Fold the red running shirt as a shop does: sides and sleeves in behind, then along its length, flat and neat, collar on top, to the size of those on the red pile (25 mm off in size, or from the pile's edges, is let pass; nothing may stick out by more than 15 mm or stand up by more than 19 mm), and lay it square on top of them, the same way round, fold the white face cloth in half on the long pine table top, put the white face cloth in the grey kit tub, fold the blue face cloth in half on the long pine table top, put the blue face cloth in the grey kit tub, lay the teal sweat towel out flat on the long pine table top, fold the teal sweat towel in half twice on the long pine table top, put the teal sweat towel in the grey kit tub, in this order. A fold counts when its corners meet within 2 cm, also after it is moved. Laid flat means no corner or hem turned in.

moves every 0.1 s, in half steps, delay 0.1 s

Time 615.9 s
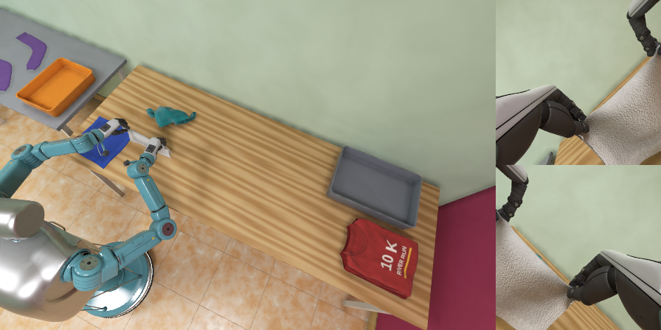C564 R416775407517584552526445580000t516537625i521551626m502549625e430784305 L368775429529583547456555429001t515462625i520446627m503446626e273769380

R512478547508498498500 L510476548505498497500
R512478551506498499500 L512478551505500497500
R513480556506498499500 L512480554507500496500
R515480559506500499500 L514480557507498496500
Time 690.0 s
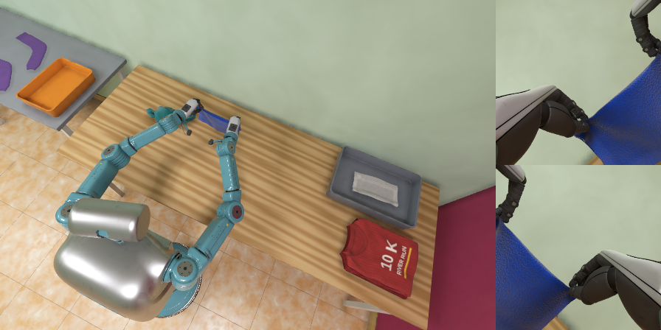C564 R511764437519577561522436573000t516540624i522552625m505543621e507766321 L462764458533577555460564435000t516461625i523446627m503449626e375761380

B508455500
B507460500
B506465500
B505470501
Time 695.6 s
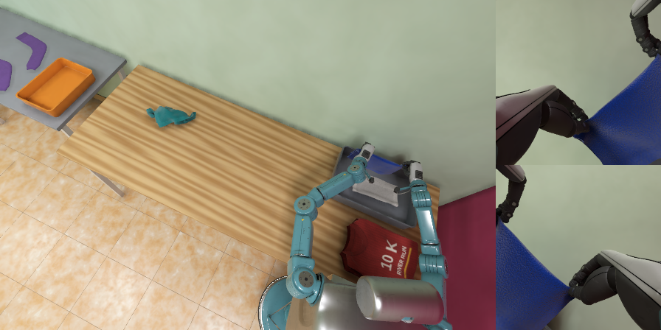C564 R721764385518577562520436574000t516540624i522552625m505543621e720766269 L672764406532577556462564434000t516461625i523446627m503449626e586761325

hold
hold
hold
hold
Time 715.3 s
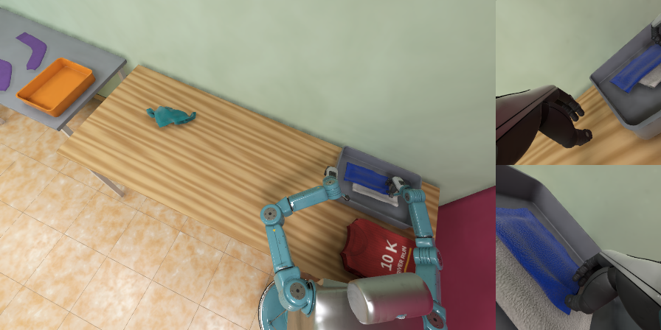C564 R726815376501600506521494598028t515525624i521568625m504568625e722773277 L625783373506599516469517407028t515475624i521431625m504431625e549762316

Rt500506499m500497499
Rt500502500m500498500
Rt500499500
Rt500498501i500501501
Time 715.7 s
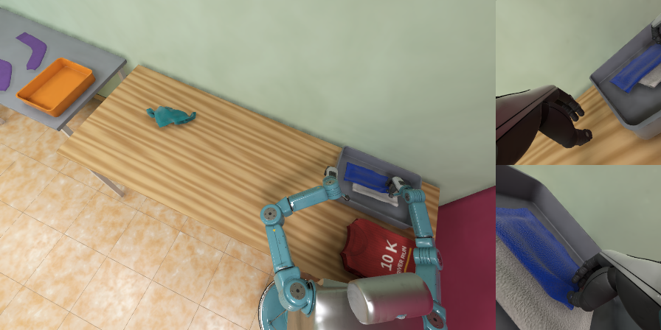C564 R726815376501600506522494597017t515532623i521563624m504565624e722774277 L625783373506599516469517407028t515475624i521431625m504431625e549762316

R503500501t500498501
hold
Rm500499500
Ri500499500
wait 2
R502502503497500502500t500499500i500501500m500501500
R503502505494500501500t500495500i500505500m500505500
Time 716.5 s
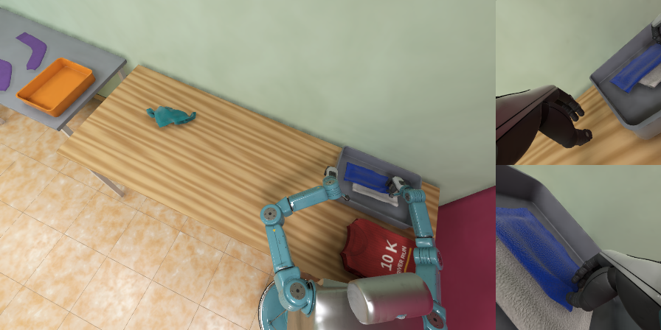C564 R727815376501600506522494597019t516530624i521563625m504564625e722773277 L625783373506599516469517407028t515475624i521431625m504431625e549762316

R501502506t500491500i500510500m500509500
R501500506497500499500t499490500i500510500m500510500
R501500506t499492500
R501500506498500501500t500494500
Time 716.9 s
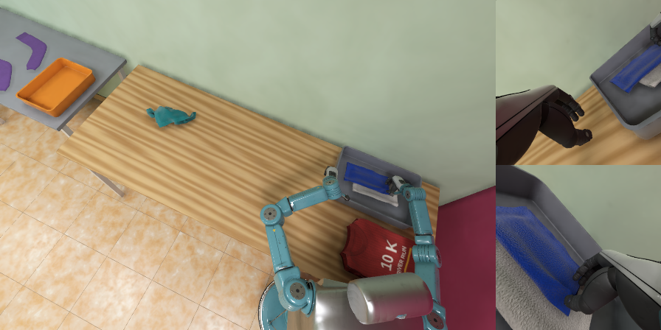C564 R727815377501600503522497598032t516524624i521570625m504571625e719771280 L625783373506599516469517407028t515475624i521431625m504431625e549762316

Rt500496500
hold
Rt500500501
Rt500502500
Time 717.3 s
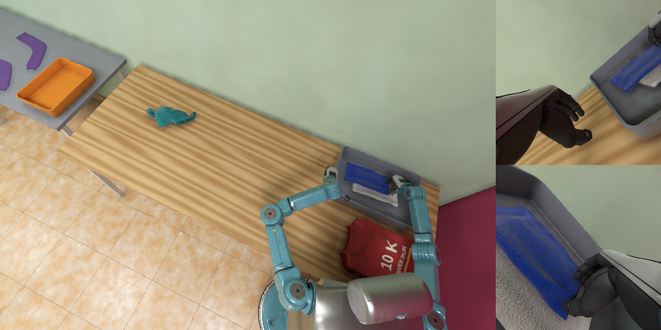C564 R727815378500600502522498598044t515516625i521575625m504576625e718770281 L625783373506599516469517407028t515475624i521431625m504431625e549762316

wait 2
R501502502494500501500
R500504504489500502500
R498502504489500502500
R500502500491500501500
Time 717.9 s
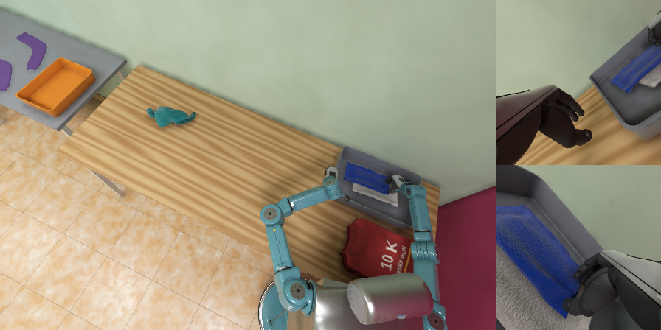C564 R727816378499600498522502598042t515518624i521575625m504576625e715767283 L625783373506599516469517407028t515475624i521431625m504431625e549762316

hold
hold
hold
R502500503t500494500i500506500m500506500
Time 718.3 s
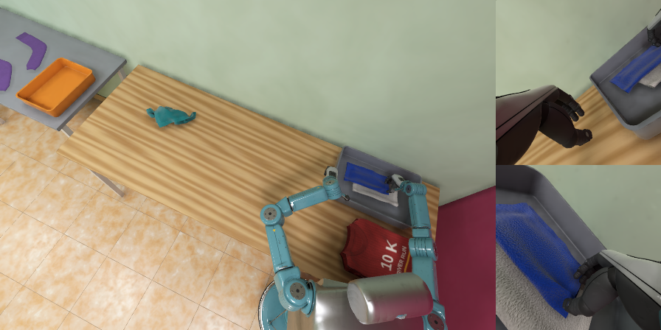C564 R727816378499600494521506597042t515518624i521575625m504576625e712764286 L625783373506599516469517407028t515475624i521431625m504431625e549762316

R501500506
R500500507t500494500
R501502506498500501500t500498500
hold
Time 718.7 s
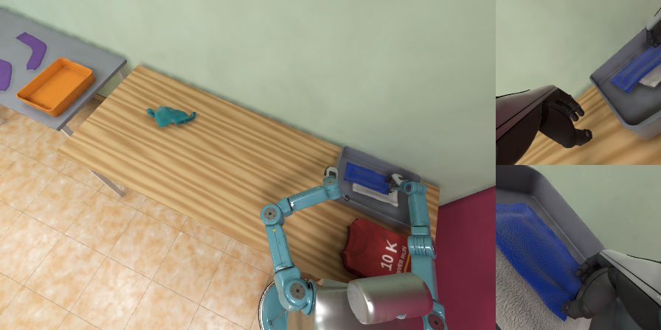C564 R728816379499600494522506597053t515513624i521580625m504581625e709762287 L625783373506599516469517407028t515475624i521431625m504431625e549762316

R497500499
hold
hold
R500502500499500498500
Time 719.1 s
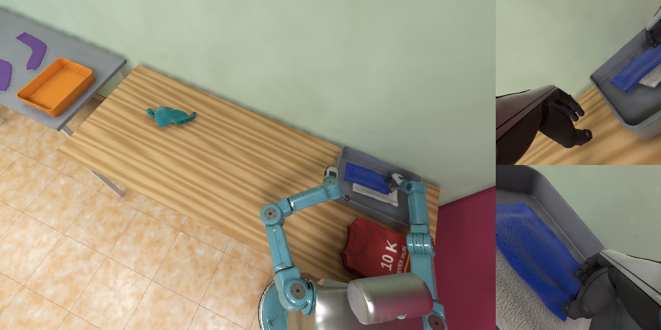C564 R727816379498600493521507597054t515512624i521581625m504581625e706759289 L625783373506599516469517407028t515475624i521431625m504431625e549762316

hold
hold
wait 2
R501502502
R502504503503500501500e503506498
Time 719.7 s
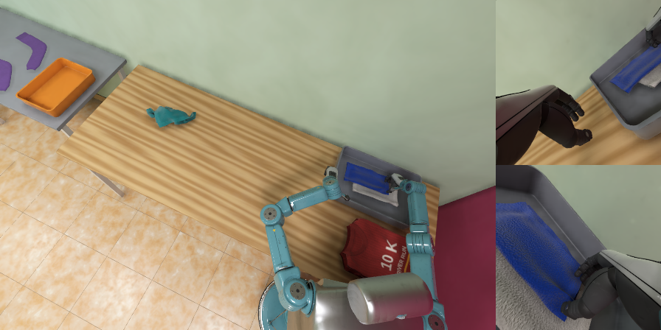C564 R727816379499600493521507597054t515512624i521581625m504582625e706758289 L625783373506599516469517407028t515475624i521431625m504431625e549762316

Re514516492
R501506502503500501500e519520489
Ri500501500e511512491
hold
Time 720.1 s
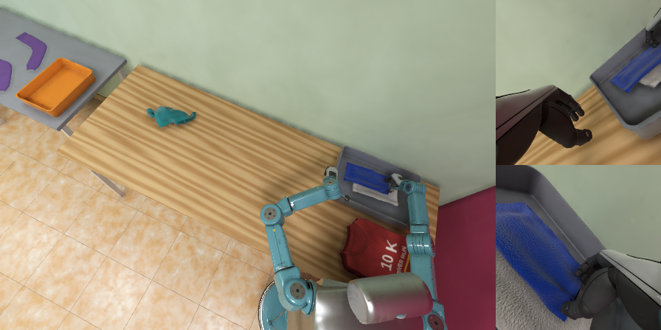C564 R728817379499600494521506597054t515512624i521581625m504581625e707760289 L625783373506599516469517407028t515475624i521431625m504431625e549762316

hold
hold
hold
Rt500494500i500507500m500506500
R499502498t500491500i500510500m500509500
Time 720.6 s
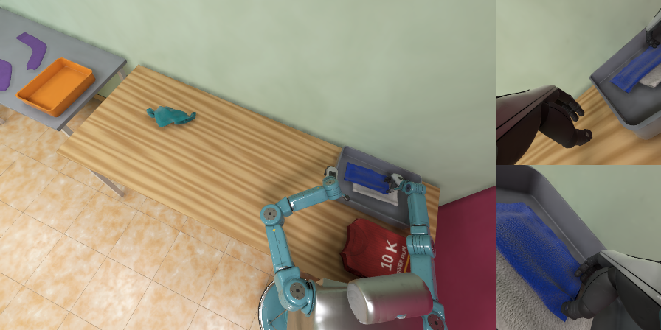C564 R728817379499600495521505598054t515512624i521581625m504582625e708761288 L625783372506599516469517407028t515475624i521431625m504431625e549762316

R497502499502500499500t500491500i500510500m501509501
Rt501493500i500507500m501506501
R498500501t501498500
Rt500502500m500502500
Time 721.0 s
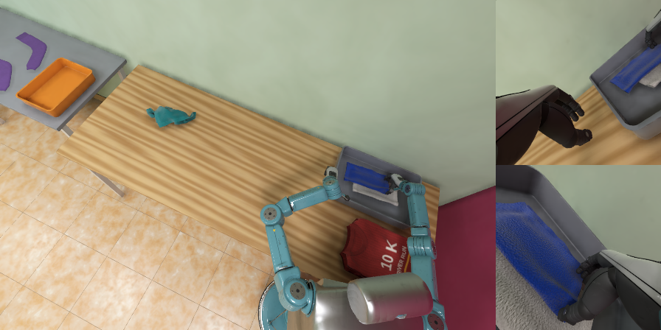C564 R727817379499600496521504598074t515502624i521592625m505591626e710763287 L625783373506599516469517407028t515475624i521431625m504431625e549762316

Rt500510500i500494500m500497499
Rt500519499i500488500m500493499
Rt501524498i499483500m500491499
Rt501516499m500492500
Ri500492499m500492500
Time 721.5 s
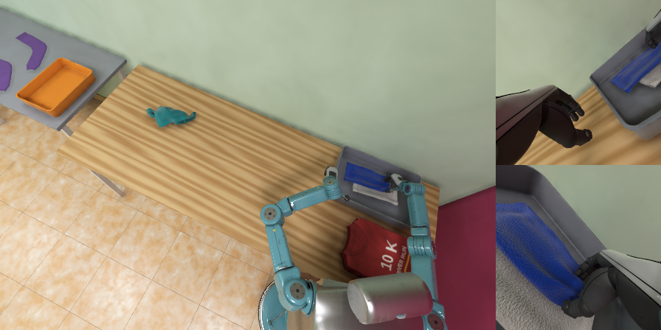C564 R727817379499600496521504598049t515519624i521582626m505585625e710763287 L625783373506599516469517407028t515475624i521431625m504431625e549762316

Rt500501500i500495499m499493500
Rt499499500m499494500
Rt499498500
hold
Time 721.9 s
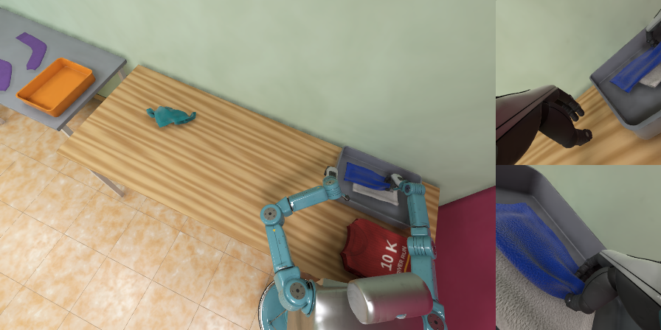C564 R727817379499600496521504598034t516526623i521574625m504576625e710763287 L625783373506599516469517407028t515475624i521431625m504431625e549762316

Rt500498500i501500500
Rt500498501
hold
R501500502504500500500t500498501i500501501
R500498504508500498500t500496500i500502500m500501500
R501498506512500497500t500495500i500502500
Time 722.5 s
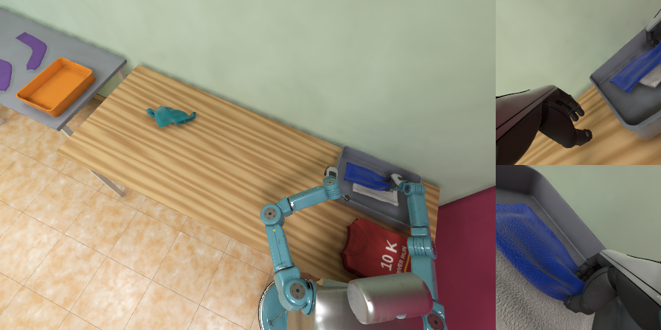C564 R727817379499600496521504598036t515523624i521574625m504575625e711764286 L625783373506599516469517407028t515475624i521431625m504431625e549762316

R501494506517500497500
R502494503521500496500m500501500
R501494502525500494500
R499494498525500494500
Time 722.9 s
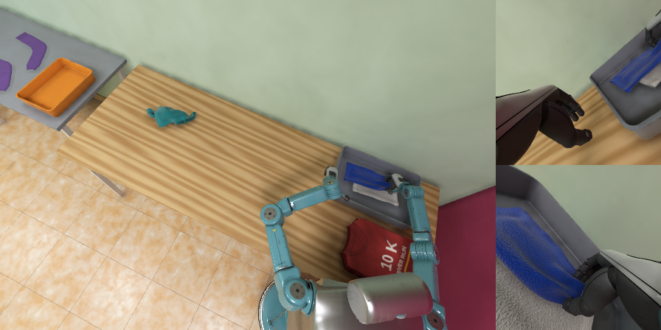C564 R728816381501600506522494597043t515518624i521576625m504576625e717770281 L625783373506599516469517407028t515475624i521431625m504431625e549762316

R498494497526500493500
R500494496527500495500
R500496496527500495500
R500496496527500495500
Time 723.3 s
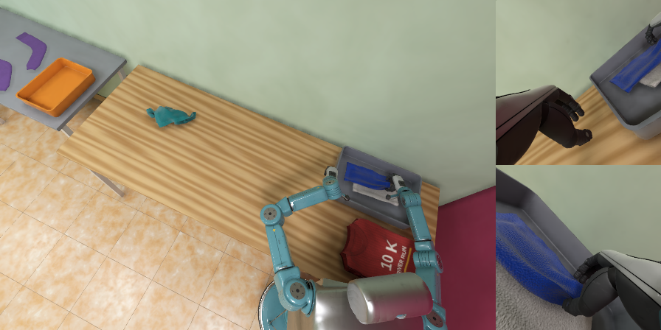C564 R728815381506597525521474594043t515517624i521576625m504576625e724778273 L625783373506599516469517407028t515475624i521431625m504431625e549762316

R497496495523500495500
R498498497517500497500
R501498497511500498500
hold
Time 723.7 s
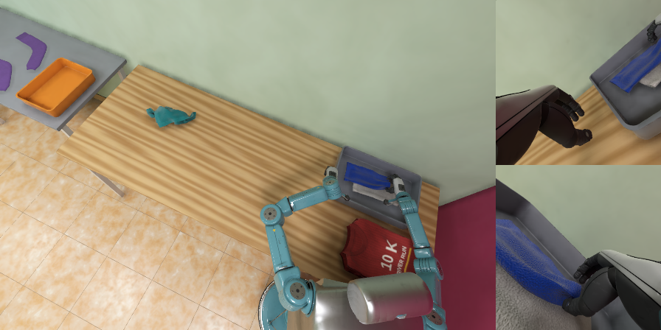C564 R728813381510590543520456588043t515517624i521576625m504576625e727784267 L625783373506599516469517407028t515475624i521431625m504431625e549762316

hold
hold
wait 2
R499500498497500499500
R497500495
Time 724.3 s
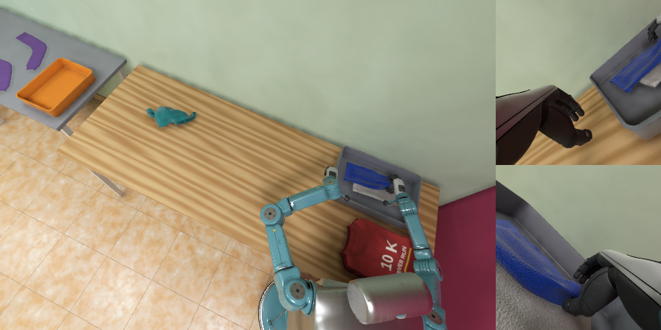C564 R728813381510589544520455587043t515517624i521576625m504576625e727785266 L625783373506599516469517407028t515475624i521431625m504431625e549762316

R497498490496500500500
R497496488494500501500
R496492486494500501500
R498488485492500502500
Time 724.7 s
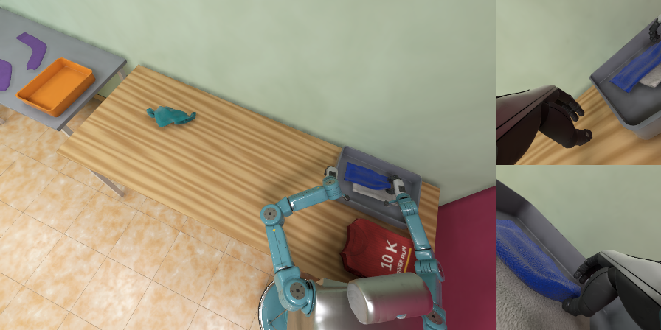C564 R727813379509591541520458588043t515517624i521576625m504576625e728785265 L625783373506599516469517407028t515475624i521431625m504431625e549762316

R500482484488500503500
R500472484486500504500
R501468483485500502500
R502462480486500504500e515468502
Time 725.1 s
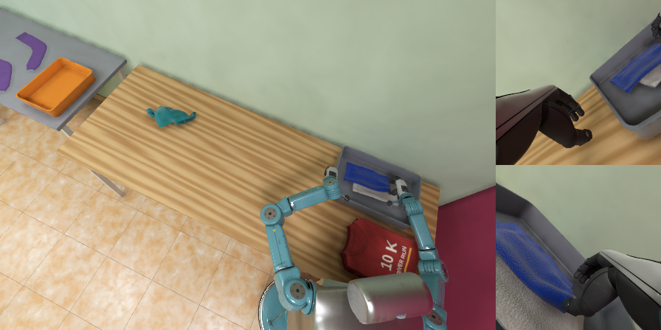C564 R727809375508594535521465591043t515517624i521576625m504576625e730782265 L625783373506599516469517407028t515475624i521431625m504431625e549762316

R503462477486500504500
R504460476489500502500
R507460473492500502500
R507456470494500501500
